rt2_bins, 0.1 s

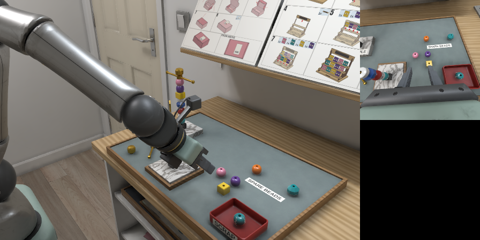R 440 -320 105, 64 0 -77, 0 -100 0, 42. Camera 30 -779 525, 54 71 -44, 78 -62 -4

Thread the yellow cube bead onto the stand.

0 135 119 122 128 128 128 159
